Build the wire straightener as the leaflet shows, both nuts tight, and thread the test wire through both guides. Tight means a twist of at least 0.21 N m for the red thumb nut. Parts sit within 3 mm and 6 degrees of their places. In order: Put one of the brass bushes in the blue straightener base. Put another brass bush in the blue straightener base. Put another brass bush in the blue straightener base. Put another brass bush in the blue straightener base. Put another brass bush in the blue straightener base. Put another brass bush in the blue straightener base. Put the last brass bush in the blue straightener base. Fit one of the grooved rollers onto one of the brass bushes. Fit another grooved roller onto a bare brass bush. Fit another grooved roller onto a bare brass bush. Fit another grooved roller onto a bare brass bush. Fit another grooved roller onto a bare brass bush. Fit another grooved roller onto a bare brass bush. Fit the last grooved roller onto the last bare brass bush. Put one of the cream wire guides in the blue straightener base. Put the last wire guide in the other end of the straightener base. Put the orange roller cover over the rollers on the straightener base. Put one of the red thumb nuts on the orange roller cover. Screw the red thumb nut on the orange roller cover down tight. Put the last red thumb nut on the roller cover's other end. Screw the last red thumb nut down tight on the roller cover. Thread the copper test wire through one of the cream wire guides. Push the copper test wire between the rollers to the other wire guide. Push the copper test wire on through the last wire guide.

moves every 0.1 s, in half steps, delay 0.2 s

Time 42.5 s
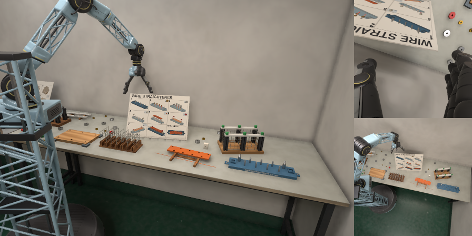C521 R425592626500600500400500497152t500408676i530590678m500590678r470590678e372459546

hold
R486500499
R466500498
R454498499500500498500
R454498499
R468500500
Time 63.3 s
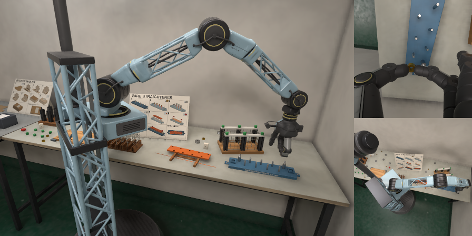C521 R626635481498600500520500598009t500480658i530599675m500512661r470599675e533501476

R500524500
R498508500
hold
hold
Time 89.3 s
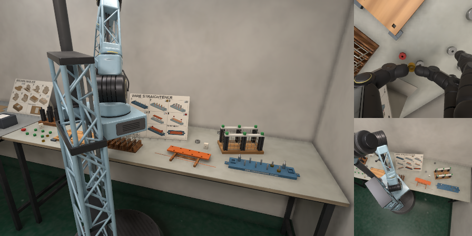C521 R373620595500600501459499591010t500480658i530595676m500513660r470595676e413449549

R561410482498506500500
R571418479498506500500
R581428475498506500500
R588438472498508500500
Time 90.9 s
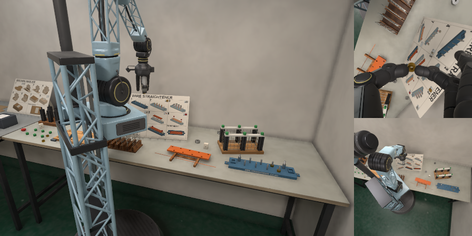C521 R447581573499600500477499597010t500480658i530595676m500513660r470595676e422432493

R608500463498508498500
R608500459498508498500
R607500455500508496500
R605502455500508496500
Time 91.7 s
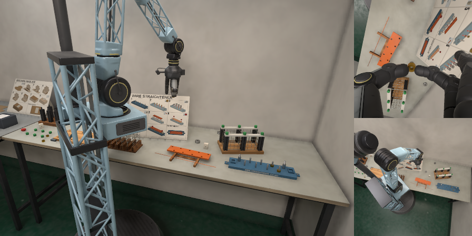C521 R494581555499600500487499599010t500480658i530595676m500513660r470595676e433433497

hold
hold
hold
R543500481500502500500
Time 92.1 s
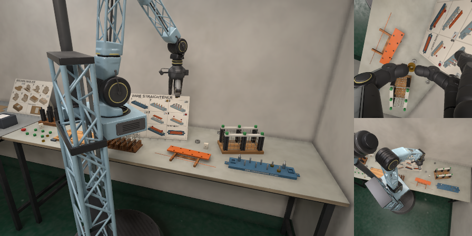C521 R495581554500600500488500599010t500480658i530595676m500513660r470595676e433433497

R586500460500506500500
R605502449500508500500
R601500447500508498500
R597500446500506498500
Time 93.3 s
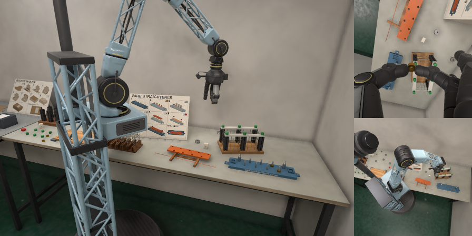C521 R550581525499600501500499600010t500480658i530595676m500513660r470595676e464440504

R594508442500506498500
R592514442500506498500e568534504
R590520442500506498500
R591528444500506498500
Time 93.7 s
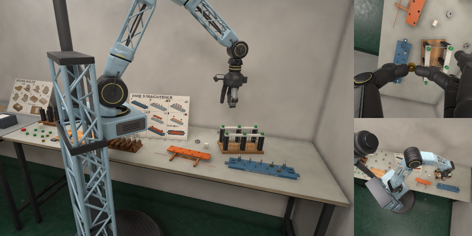C521 R570582512499600500506500600010t500480658i530595676m500513660r470595676e479447505

R589536444500506498500
R585548446500506498500
R579558451500506498500
R571570455500506498500
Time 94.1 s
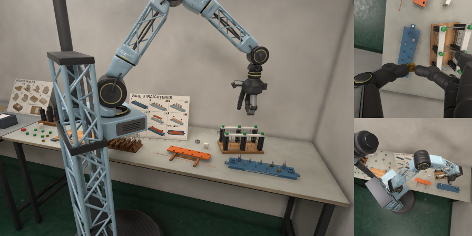C521 R590589500499600500510500599010t500480658i530595676m500513660r470595676e497458503

R564580462500506496500
R554588468500506496500
R544596473500506498500
R535602480500506498500e558568498
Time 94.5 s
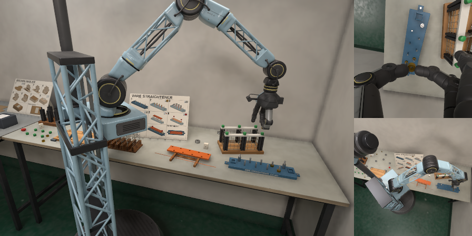C521 R606605491499600500515500599010t500480658i530595676m500513660r470595676e513472500

R525606484500506498500
R516606493
R508602495500502496500
R502582498
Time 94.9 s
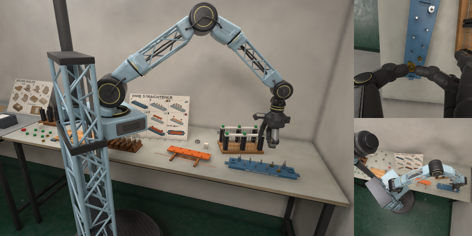C521 R613628486499600500519500598010t500480658i530595676m500513660r470595676e525488498

R500556502
R500526502m500493497
hold
hold
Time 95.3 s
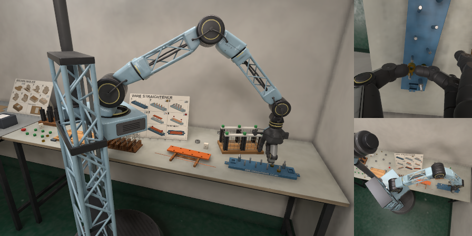C521 R614643486500600500520500598010t500480658i530595676m500513660r470595676e530495498

R498500502
hold
hold
R500508500
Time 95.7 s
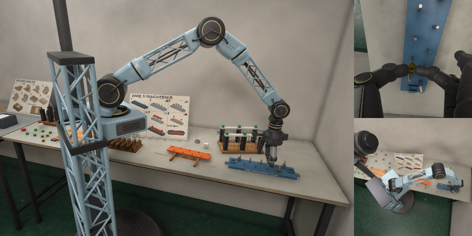C521 R614644486500600500520500598010t500480658i530595676m500513661r470595676e530495498

R500516500
R500522500
R500522500
R500526500
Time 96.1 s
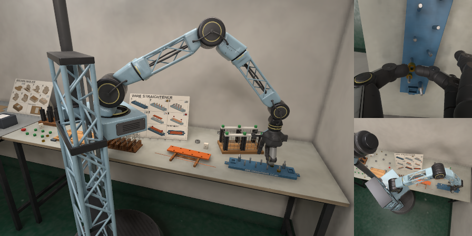C521 R614646486500600500520500598010t500480658i530595676m500513661r470595676e531497497

R500532502
R500532502
R500526500
R498514500
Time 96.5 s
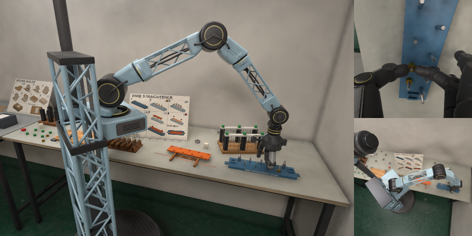C521 R614653486500600500520500598010t500480658i530595676m500513661r470595676e534501497

hold
hold
hold
Rt500503498m500496498
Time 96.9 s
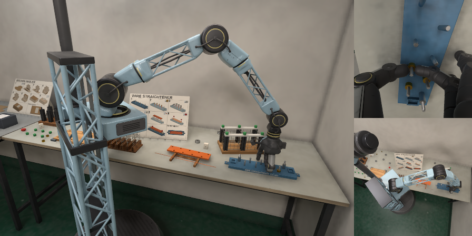C521 R614655486500600500520500598010t500480658i530595676m500513660r470595676e534502497

R500500500t500501500m500499500
R500498500t500499500m500501500
hold
R500496500t500498500m500502500
R500492502t500496500i500514493m500506500r500514493
R500472502t500493500i500517491m500509500r500517491e491484513
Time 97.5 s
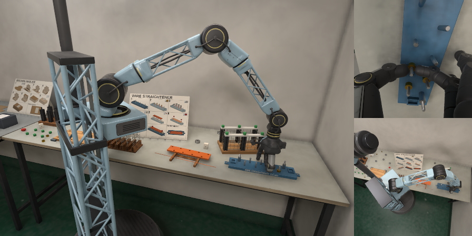C521 R614655486500600500520500598012t500479658i530595676m500514660r470595676e534502497

R498448500t500491501i500516490m500511500r500520487e483470513
R496420502t500493500i500516489m500509500r500514490e472450506
R492402503t500497500i500513490m500505500r500512490
R486394507498498502500i500509493r500508493
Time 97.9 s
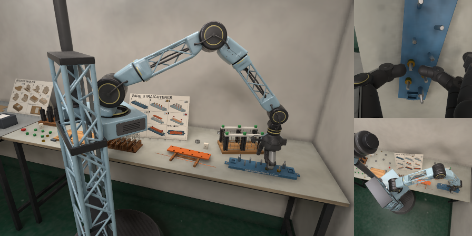C521 R613647486501600500520499598029t500472658i530612667m500524660r470614666e530495499

R481394513498496502500i500503497r500505496
R473396518500494502500i500505496r500503498
R463398520
R454404527500496502500i500502498
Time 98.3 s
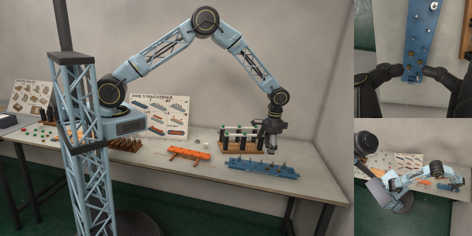C521 R610624488501600500517500598034t500470658i530622660m500527660r470624657e519479500

R448410533500496502500
R440418538500496502500e429436521
R432424540500496502500
R425432547498496502500
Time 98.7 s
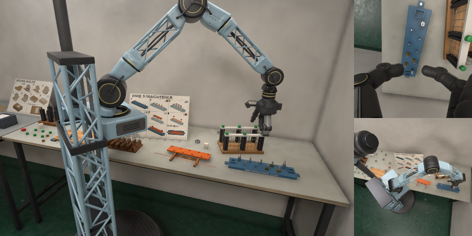C521 R600603495501600500514500599034t500470658i530624657m500527660r470625657e504464502

R419442547498496502500
R415452550500496502500
R413460554500494502500
R411468556500494502500
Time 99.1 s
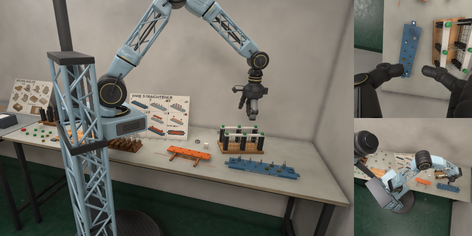C521 R583589504501600500511500599034t500470658i530624657m500527660r470625657e486451505

R409474556500496502500
R407478556500496502500
R406484558500494504500
R406490558
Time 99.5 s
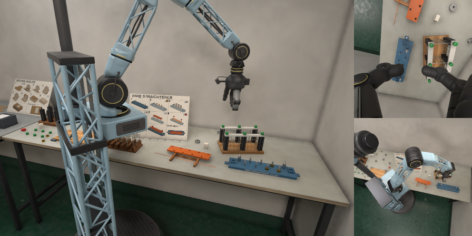C521 R563583516501600500507500600034t500470658i530624657m500527660r470625657e469443505

R407494556500496502500
R407496556500494502500
R406498558500494502500
R406498558500496502500
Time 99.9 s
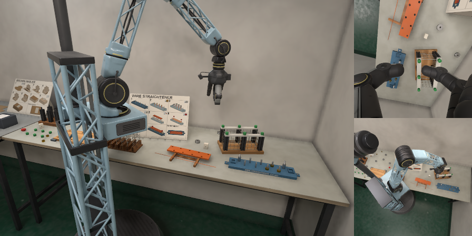C521 R545581527501600500504500600034t500470658i530624657m500527660r470625657e458439504

R406498558500496502500
R406500558502494502500
R413502554502494502500
R446500532
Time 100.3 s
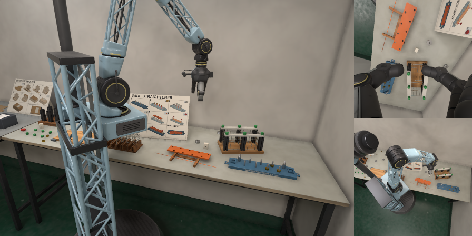C521 R522580541501600500500500600034t500470658i530624657m500527660r470625657e443435501

hold
hold
hold
R459500525500498500500
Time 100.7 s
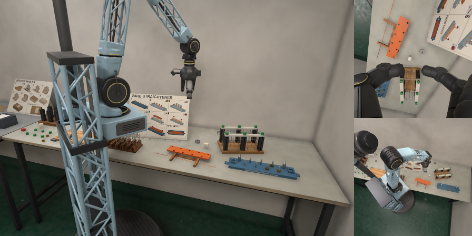C521 R512580547500600500498500600034t500470658i530624657m500527660r470625657e440434500

R419500549500496500500
R402498558500494500500
R403500556500494500500
R405500554500494502500
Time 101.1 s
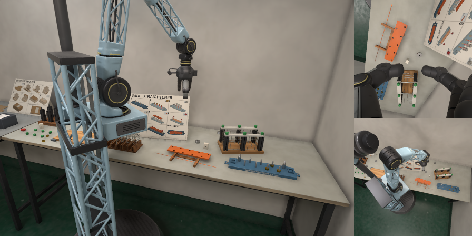C521 R501580553500600500496500600034t500470658i530624657m500527660r470625657e434433498

R403500552
R403498554502496502500
R403500552502494502500
R401500550502494502500
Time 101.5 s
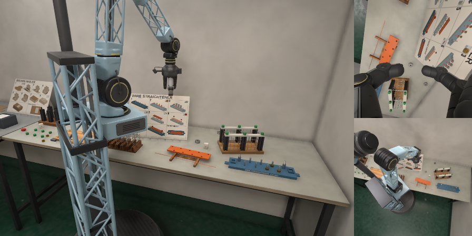C521 R480580565501600499493501600034t500470658i530624657m500527660r470625657e429433497

R401500550500494502500
R401500550500494502500
R401500550502494502500
R399500549
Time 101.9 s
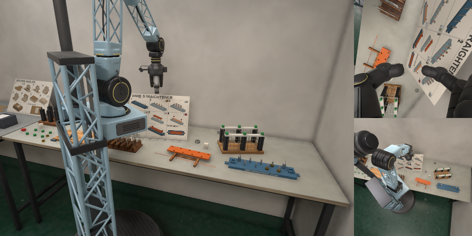C521 R462580574501600499489501599034t500470658i530624657m500527660r470625657e426433497

R399500547502496502500
R399500547500494504500
R399500547500494504500
R397500547
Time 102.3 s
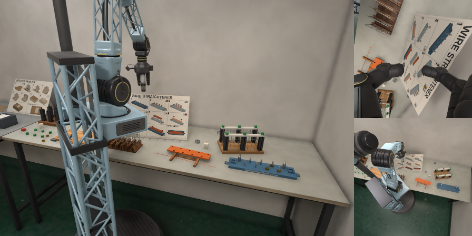C521 R437581586501600500485501599034t500470658i530624657m500527660r470625657e425433503

R397502545502496502500
R399506543502494502500
R399512543500494502500
R400522542500494502500
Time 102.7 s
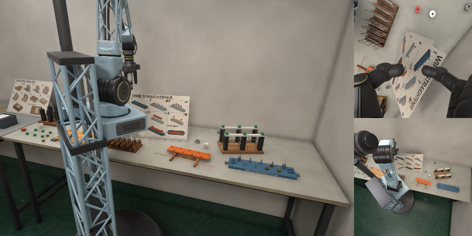C521 R418581594501600500482501598034t500470658i530624657m500527660r470625657e425434509

R404534540e487520573
R408546536502496502500
R414558536502494502500
R428574533
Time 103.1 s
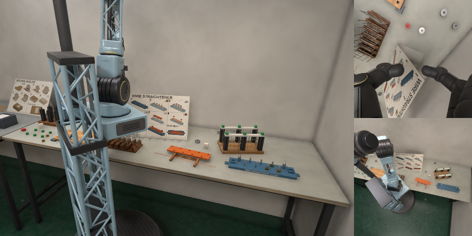C521 R394587604501600499478501598034t500470658i530624657m500527660r470625657e423439528

R438584528502496502500
R449592519502494502500
R459598517
R471606512502496502500
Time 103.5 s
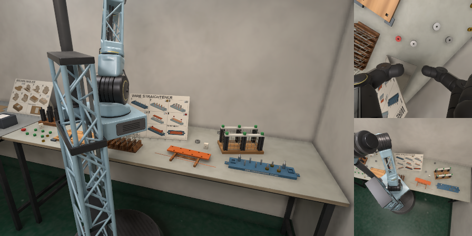C521 R378603611501600499474501597034t500470658i530624657m500527660r470625657e417448549

R481608509502496502500
R488604505
R494598504
R498580502
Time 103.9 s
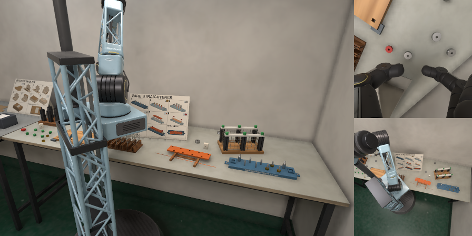C521 R372626613500600499472501596034t500470658i530624657m500527660r470625657e409461566

R502556500
R504528498502498500500
hold
R502500500
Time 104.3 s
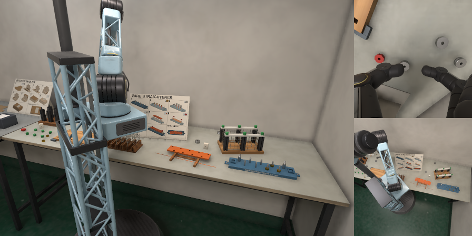C521 R371641614500600500471500596034t500470658i530624657m500527660r470625657e404469574

hold
hold
hold
B500500503
B500500512
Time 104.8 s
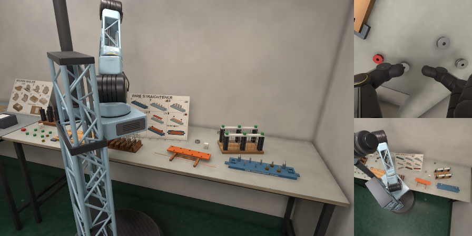C521 R371642614500600500471500596034t500470658i530624657m500527660r470625657e404469574

B500500526
R498500498 B500500539
B500500550
R498500498 B500500558
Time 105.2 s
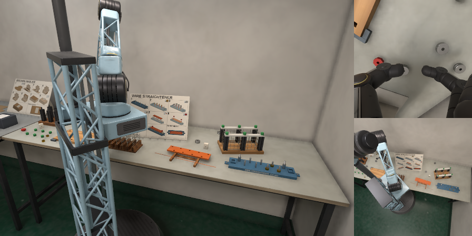C521 R364642611500600500466500594034t500470658i530624657m500527660r470625657e397469573

B500500565
B500500569
B500500569
R500498500 B500500567
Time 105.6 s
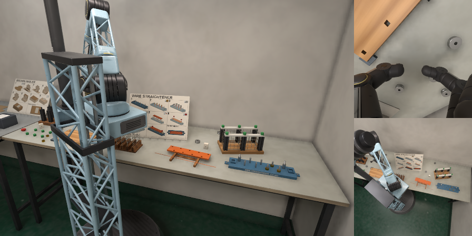C521 R340642601500600500449500586034t500470658i530624657m500527660r470625657e379469569

B500500562
B500500554
R502500500 B500500543
B500500532
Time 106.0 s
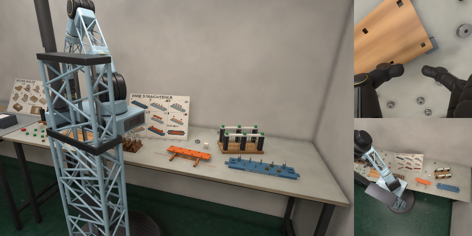C521 R318642585500600500433500575034t500470658i530624657m500527660r470625657e362469561

B500500519
R502500502
hold
hold
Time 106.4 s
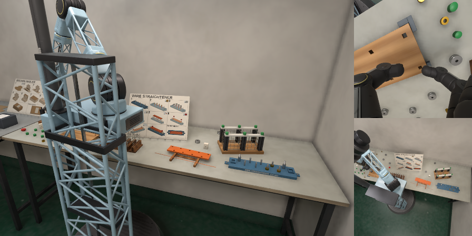C521 R309642577500600500427500569034t500470658i530624657m500527660r470625657e357469558

hold
R482500497
R460500497
R436500496
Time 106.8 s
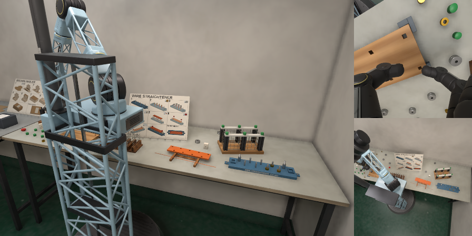C521 R309642577500600500427500569034t500470658i530624657m500527660r470625657e357469558

R420500495
R412506496
R411516494
R424532495
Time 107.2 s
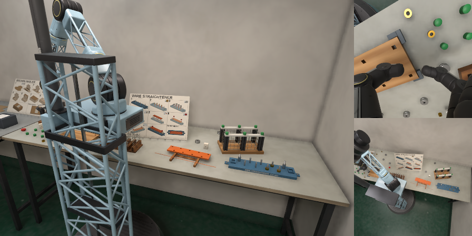C521 R294642576500600500428500569034t500470658i530624657m500527660r470625657e349474557

R439546494500498502500
R466548496
R488540499
R500520500
